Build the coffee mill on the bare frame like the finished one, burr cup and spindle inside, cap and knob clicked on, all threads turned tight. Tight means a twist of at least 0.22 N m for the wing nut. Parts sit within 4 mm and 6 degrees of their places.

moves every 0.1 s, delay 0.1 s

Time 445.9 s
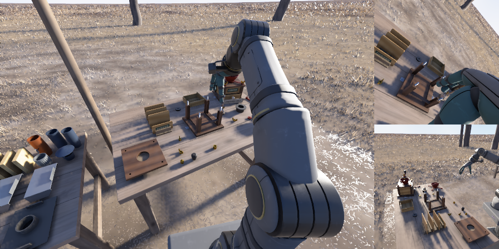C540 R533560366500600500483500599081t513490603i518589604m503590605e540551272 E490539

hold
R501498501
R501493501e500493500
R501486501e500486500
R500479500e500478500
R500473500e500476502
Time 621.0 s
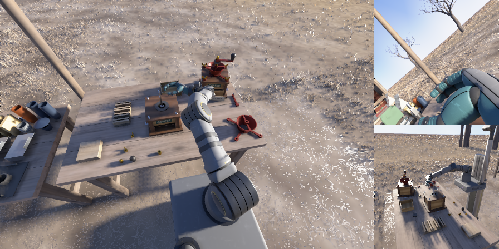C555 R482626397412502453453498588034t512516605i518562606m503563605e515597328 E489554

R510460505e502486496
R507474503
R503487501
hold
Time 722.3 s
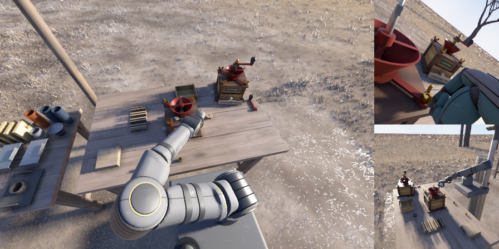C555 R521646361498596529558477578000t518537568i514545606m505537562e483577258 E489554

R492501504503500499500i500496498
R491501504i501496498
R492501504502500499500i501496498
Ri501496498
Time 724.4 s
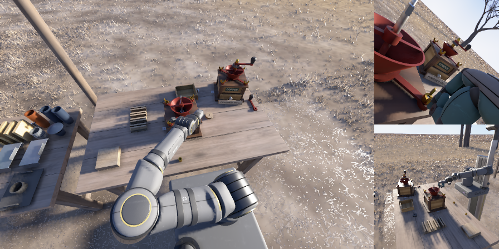C555 R520646361509596526556473579000t518537568i514541605m505537562e478589255 E489554

R503453509i500502500
R502445519i499503501e500492515
R499447531
R492454544
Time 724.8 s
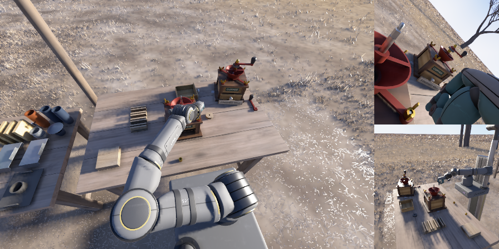C555 R521632364514597521554474580000t518537568i515538604m505537562e478589257 E489554

R483467551
R473480555
R463494552
R455505547
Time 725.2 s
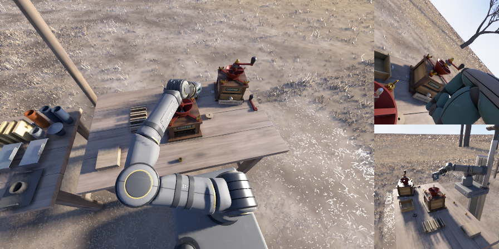C555 R516618380514597521554475580000t518537568i515539604m505537562e478587272 E489554

R449515538e497527531
R446523529
R445530519
R446535510
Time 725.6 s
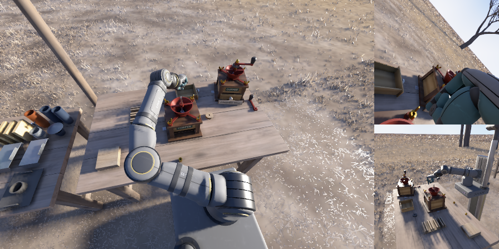C555 R499622394515597521554474580000t518537568i515539604m505537562e477596284 E489554

R456537503
R472537499
R487529499
hold
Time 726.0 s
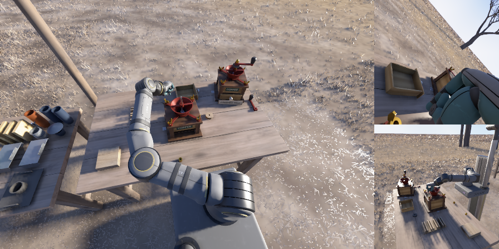C555 R483635397515597521554474580000t518537568i515539604m505537562e477604287 E489554

R499506500500500500500
hold
hold
hold
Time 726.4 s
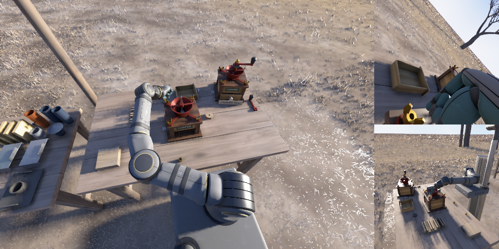C555 R482639396515597521554474580000t518537568i515539604m505537562e476606287 E489554

R502505501
R502512501
R502516501
R502515499500500501500
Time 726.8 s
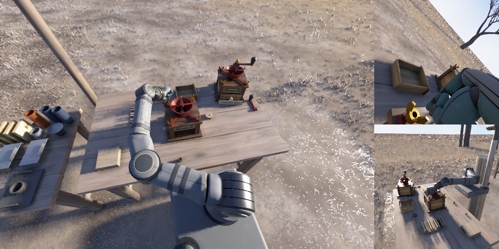C555 R482642397515597521554474580000t518537568i515539604m505537562e476607287 E489554

R502510493e497509492
R502505487
R499501484
R494500485
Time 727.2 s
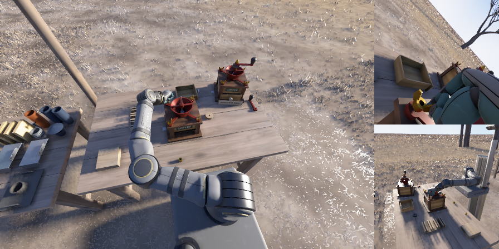C555 R482646393514597522554474580000t518537568i514540605m505537562e475611283 E489554

R488500489i500501500
R483500495
R481500503
R483500510
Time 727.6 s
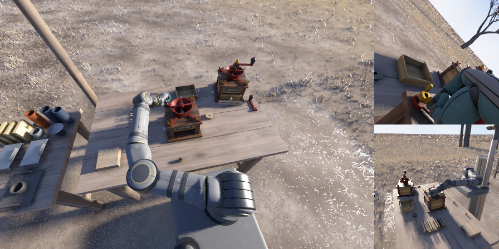C555 R477646391514597522554474580000t518537568i514540604m505537562e475611282 E489554

R487500516
R494500519
R502500519i500502501
R510500516
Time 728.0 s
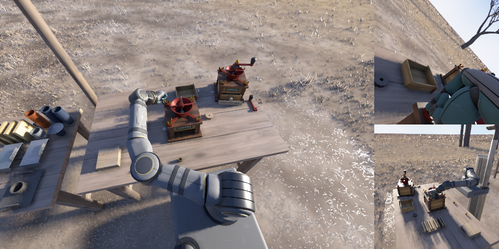C555 R474646396514597521554474580000t518537568i515537604m505537562e477611288 E489554

R516500511
R520500505
R521501498i499504501
R519501491i499505502
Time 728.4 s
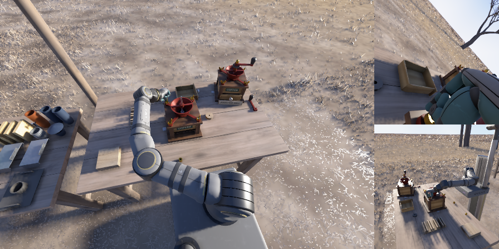C555 R478646399514597521554474580000t518537568i515537604m505537562e477610290 E489554

R515500485
R510499482i499505501
R505499486
hold
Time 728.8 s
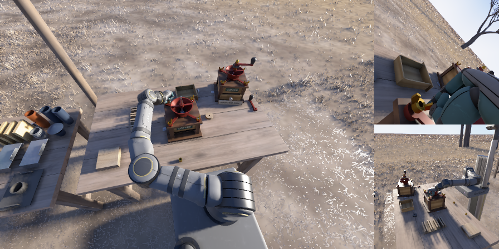C555 R483646394514597522554474580000t518537568i514542605m505537562e476609284 E489554

hold
hold
R496500495
R492500491i499501500e498507494
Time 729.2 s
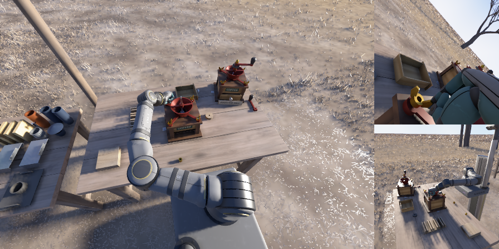C555 R483646393514597521554474580000t518537568i514542605m505537562e475609283 E489554

R486500491i499500500e499508495
R482501495e499507499
R481500503500500500500i500499499
R483500510i500497499
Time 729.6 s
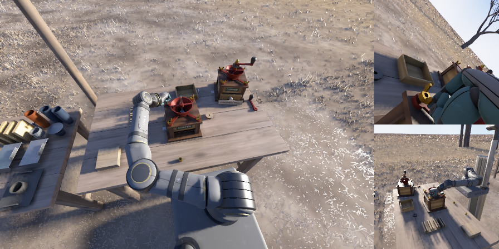C555 R478645391514597521554474580000t518537568i514544606m505537562e475610281 E489554

R487500516
R493501519
R502501519
R509500517i500501500
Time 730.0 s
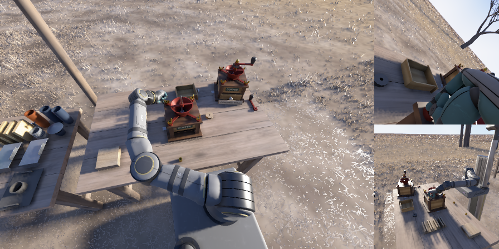C555 R474645396514597521554474580000t518537568i515538604m505537562e476611287 E489554

R516500511
R519500505
R521500498i499505501
R520500491i498506502
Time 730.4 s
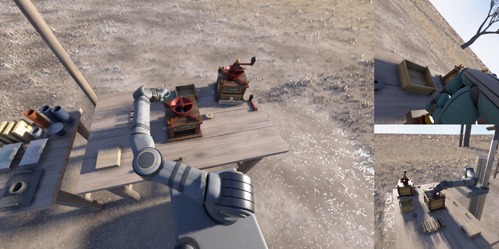C555 R478646399514597521554474580000t518537568i515536603m505537562e477610290 E489554

R516500485i498506501
R510499481i499504501
R501500481
R494500484
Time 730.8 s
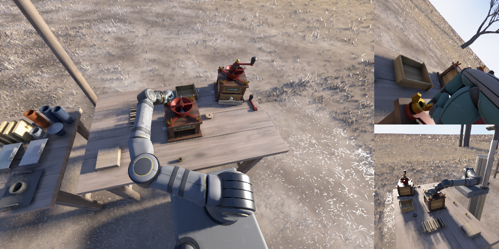C555 R483646394514597522554474580000t518537568i514542605m505537562e476609284 E489554

R487500489i500501499
R483500495i500500499
R481500503i500500499
R482500510i500501499
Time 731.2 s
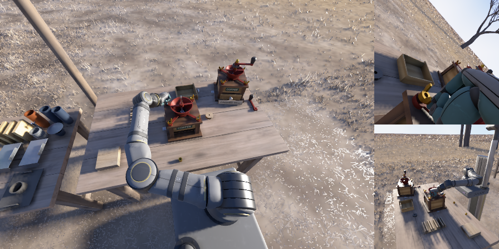C555 R477646391514597521554474580000t518537568i514540605m505537562e475610282 E489554

R487500515i499502500e504505519
R493500518i499503500e505504521
R502500519i499503500e505502519
R509500517i499504500e504500515
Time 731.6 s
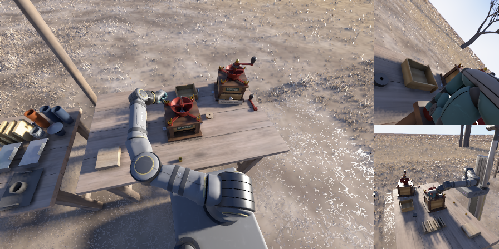C555 R473645395514597521554474580000t518537568i515538604m505537562e476610287 E489554

R516500512
R519500506i498507501
R521500498i498509502
R520500491i498510502
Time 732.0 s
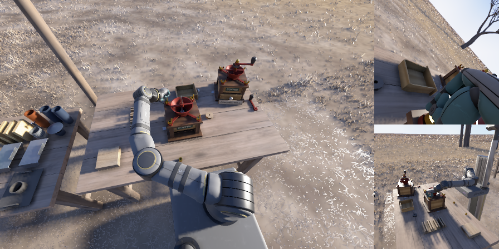C555 R478646399514597521554474580000t518537568i515538604m505537562e477610290 E489554

R516500485i498507501
R510500482i498507501
R501500482i499505500
R494500484i499504500
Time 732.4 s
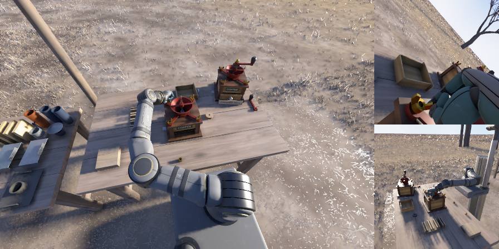C555 R483646394514597522554474580000t518537568i514544606m505537562e476609284 E489554

R487500489i499502500
R483500495
R481500502i499501499
R482501509i500501499
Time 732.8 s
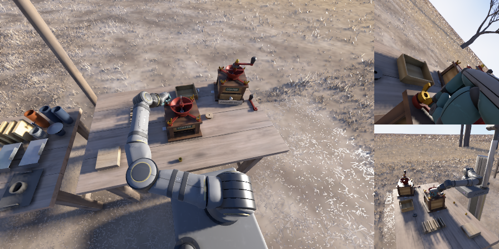C555 R478646391514597521554474580000t518537568i514546606m505537562e475609281 E489554

R485501516i500500499
R492501520i500500499
R501500520
R508499517
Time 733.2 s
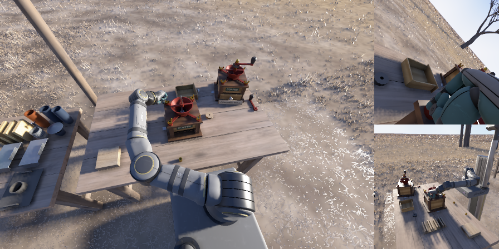C555 R474646395515597521554474580000t518537568i515539604m505537562e476610286 E489554

R515499512i499503500e502502508
R519499506i499504501
R521500499i499507502
R520500492
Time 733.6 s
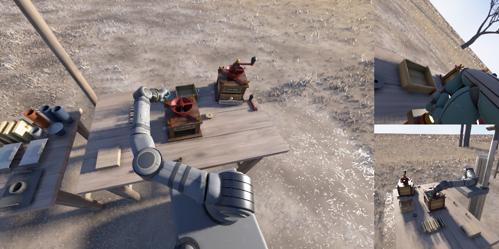C555 R478646399514597521554474580000t518537568i515537604m505537562e477610290 E489554

R515500486i499506501
R509500483i499506501
R501500482502500502500i499504500
R495499483504500505500i499503500
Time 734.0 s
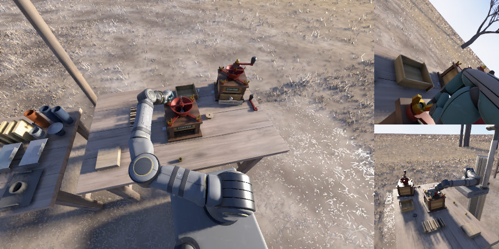C555 R482646394514597522554474580000t518537568i514542605m505537562e476609285 E489554

R492499487506500508500i499502500
R491500491506500509500i500501499
R490500496505500510500i500501499
R489500500503500510500i500500499
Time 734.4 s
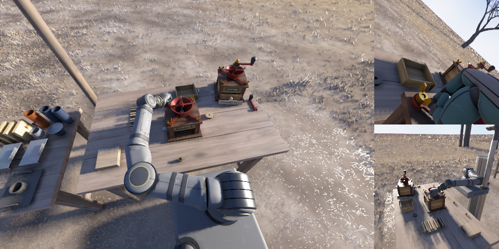C555 R479646391505596528557474578000t518537568i514544606m505537562e474609278 E489554

R490500501501500507500i500499499
Ri500499499
Ri500498499
Ri500498499
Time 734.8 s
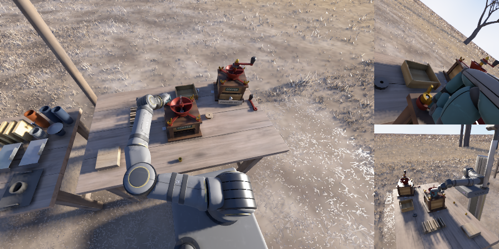C555 R477646391499596530559477577000t518537568i514545606m505537562e474608277 E489554

Ri500497498
Ri500497498
R493500503502499500500i500497498
R491500504503499499500i501496498
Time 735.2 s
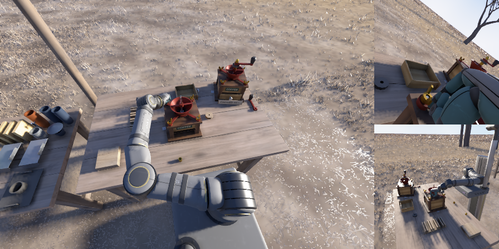C555 R477646391498595530559477577000t518537568i514545606m505537562e474608277 E489554

Ri501496498
R492500503i500497498
R493500503501499500500i500497498
Ri500498498
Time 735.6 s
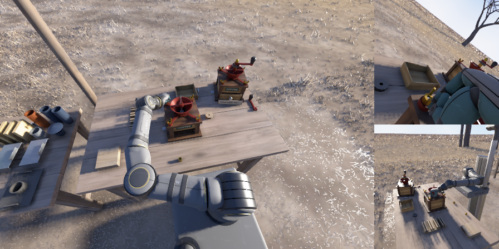C555 R476646391500595532559474577000t518537568i514543605m505537562e474610277 E489554

Ri500498498
Ri500498498
R493500503501499500500i500498498
R492500504502499499500i500498498
hold
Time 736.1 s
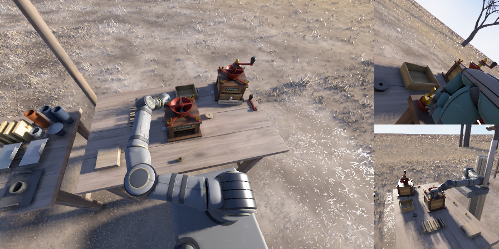C555 R476646391500595532559474576000t518537568i514542605m505537562e473610277 E489554

hold
hold
R494499503497499497500
R496498502494499493500i500499499
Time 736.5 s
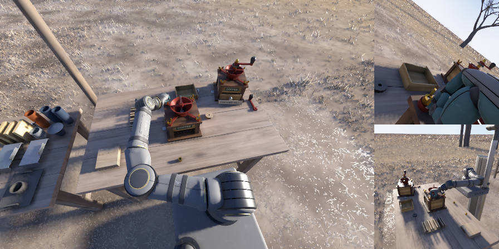C555 R476646392502594533559472576000t518537568i514542605m505537562e473611277 E489554

R498495501491499490500i500499499
R501491501490498489500i500499499
R502481503493496492500i500499499e502491509
R503471506497493496500i500501499
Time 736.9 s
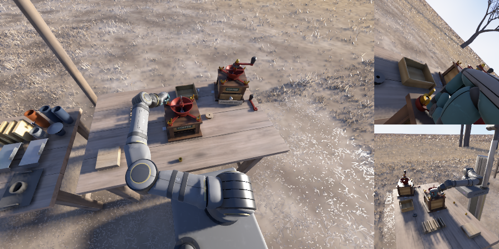C555 R477644391512597523555474580000t518537568i514540604m505537562e475609280 E489554

R505468514499487499500i500502500
R508471521500482500500i500501500
R510474526500478500500
R513475527500477500500i500501500
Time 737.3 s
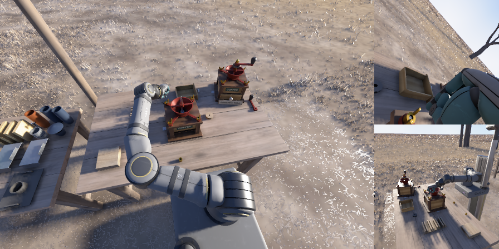C555 R479635396510597523540475588000t518537568i515539604m505537562e476603283 E489554

R515475526500476500500i500501500
R518475524500476500500i499500500
R521475522501476500500i499500500e530450519
R524475519501476500500i500501501e536451520
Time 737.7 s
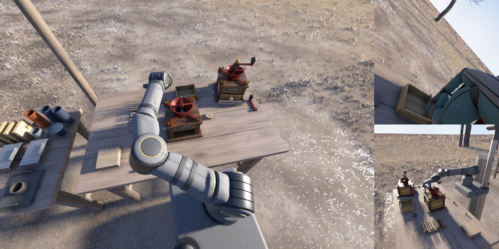C555 R485625406502597525510475596000t518537568i515538604m505537562e484583290 E489554

R527475517500476500500i500502501e542454521
R530476514500476500500e546458522
R533480511500476500500e547465521
R535485507501476500500e545472519
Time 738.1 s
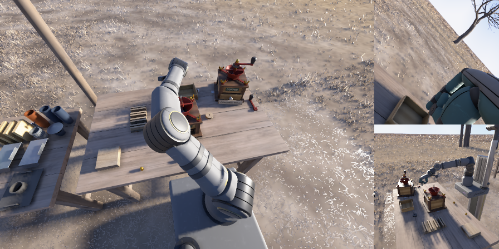C555 R494617411495597525482475595000t518537568i515540605m505537562e499567297 E489554

R537493502501476500500e541480518
R536502498500476500500
R533513494500476500500
R528522492500476500500
